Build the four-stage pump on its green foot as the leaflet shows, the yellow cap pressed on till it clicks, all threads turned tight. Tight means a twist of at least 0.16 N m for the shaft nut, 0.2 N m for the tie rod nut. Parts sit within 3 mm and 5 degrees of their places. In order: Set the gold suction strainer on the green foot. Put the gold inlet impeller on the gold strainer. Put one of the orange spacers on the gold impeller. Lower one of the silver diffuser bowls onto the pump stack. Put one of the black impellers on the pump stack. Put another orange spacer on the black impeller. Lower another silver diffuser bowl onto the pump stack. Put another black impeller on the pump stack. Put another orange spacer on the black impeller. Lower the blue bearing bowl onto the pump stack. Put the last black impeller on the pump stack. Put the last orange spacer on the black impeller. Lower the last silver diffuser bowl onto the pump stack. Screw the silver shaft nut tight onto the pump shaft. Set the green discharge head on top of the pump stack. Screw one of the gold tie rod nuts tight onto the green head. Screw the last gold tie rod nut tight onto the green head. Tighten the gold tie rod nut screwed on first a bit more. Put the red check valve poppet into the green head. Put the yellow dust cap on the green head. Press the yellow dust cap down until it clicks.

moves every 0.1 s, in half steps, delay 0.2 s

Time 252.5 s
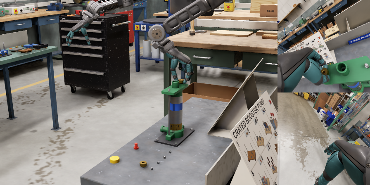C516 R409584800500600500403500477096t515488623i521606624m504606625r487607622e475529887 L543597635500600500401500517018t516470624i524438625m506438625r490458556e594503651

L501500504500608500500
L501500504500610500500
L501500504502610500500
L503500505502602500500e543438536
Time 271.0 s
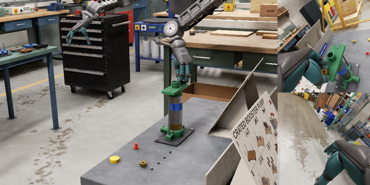C516 R409584800500600500403500477096t515488623i521606624m504606625r487607622e475528887 L543598635500600499476501597017t515471624i525439626m506437625r490457556e606491657

hold
hold
Lt500490497i498509497m500505498
L503498507t500496499i499503499m500502499
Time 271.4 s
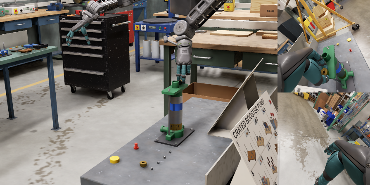C516 R409584800500600500403500477096t515488623i521606624m504606625r487607622e475528887 L543597635500600499508501600017t515470624i525439626m506437625r490457556e609485660

Lt500501500i500499500m500499500
L503496505t500504500i500497500m500497500
L503482505t500506500i500496500m500496500
L500466502t500508500i500489499m500491500r500502504e519484516
L497460495t500505500i499489498r500501505
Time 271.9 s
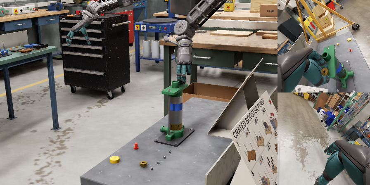C516 R409584800500600500403500477096t515488623i521606624m504606625r487607622e475528887 L543597636500600499508501600023t515473624i525435626m506434625r490457556e609485660

L493462486i499494499m500497500r500501506
L485472466i499500500r500501506
L473480445
L463490426i500502500m501500500r500501503
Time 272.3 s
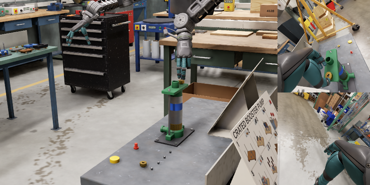C516 R410584800500600500403500477096t515488623i521606624m504606625r487607622e475528887 L542589634500600500508500600038t515479624i524425625m506427625r490459562e613481663

L459494415
L458492413
L460490420
L467492437
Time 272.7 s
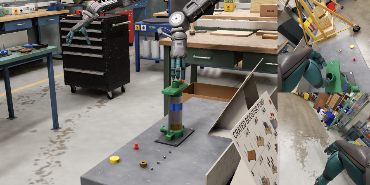C516 R409584800500600500403500477096t515488623i521606624m504606625r487607622e475528887 L536587621500600500508500600037t515479624i524427625m506427625r490460565e609484660

L477496456
L489498477
hold
hold
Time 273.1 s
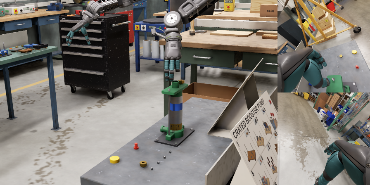C516 R409584800500600500403500477096t515488623i521606624m504606625r487607622e475528887 L528586607500600500507500600037t515479624i524427625m507427625r490460566e604489657

hold
B503503500
B510511500
B521523500
B532533500
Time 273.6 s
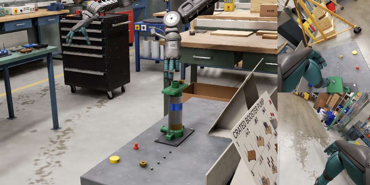C516 R409584800500600500403500477096t515488623i521606624m504606625r487607622e475528886 L528586607500600500508500600037t515479624i524427625m507427625r490460566e604489656

B540540500
B542543500
B539541500
B532534500
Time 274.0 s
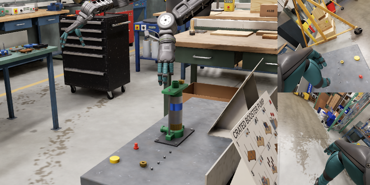C516 R401584786500600500403500477096t515488623i521606624m504606625r487607622e467528873 L520586593500600500508500600037t515479624i524427625m507427625r490460566e596489642

B523524499
B511511499
hold
hold
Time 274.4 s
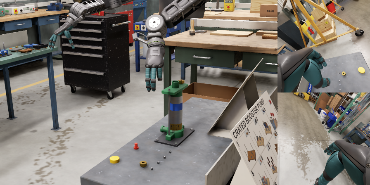C516 R391584768500600500403500477096t515488623i521606624m504606625r487607622e457528855 L509585575500600500508500600037t515479624i524427625m507427625r490460566e586489625

hold
hold
hold
hold
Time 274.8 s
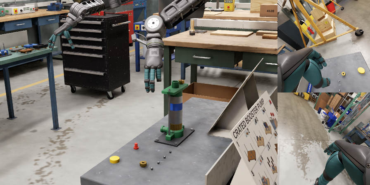C516 R391584768500600500403500477096t515488623i521606624m504606625r487607622e457528855 L509586575500600500508500600037t515479624i524427625m507427625r490460566e585489624

hold
hold
R500502500 L500502500
R500514500e500512500 L500514500e500514500
